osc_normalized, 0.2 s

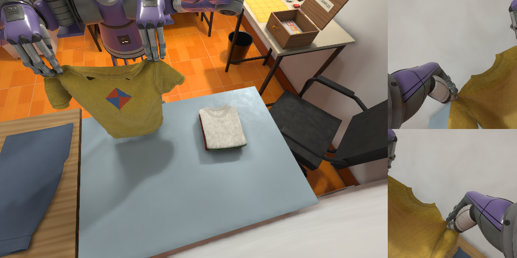R 491 -127 422, 37 6 -93, 92 14 38, 0, tips 15 36 125, 22 49 125, 3 49 126, -13 47 122. L 489 112 421, 37 -5 -93, -92 11 -37, 0, tips 14 -37 125, 21 -51 126, 4 -49 127, -13 -47 122. Base. Camera 908 109 758, -46 15 -88, 25 97 4

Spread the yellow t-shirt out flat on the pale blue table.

[0.000, 0.000, 0.000, 0.000, 0.000, 0.000, 1.00, 0.000, 0.000, 0.000, 0.000, 0.000, 0.000, 0.000, 0.000, 0.000, 0.000, 0.000, 0.000, 0.000, 0.000, 0.000, 0.000, 0.000, 0.000, 1.00, 0.000, 0.000, 0.000, 0.000, 0.000, 0.000, 0.000, 0.000, 0.000, 0.000, 0.000, 0.000, 0.000, 0.000, 0.000]
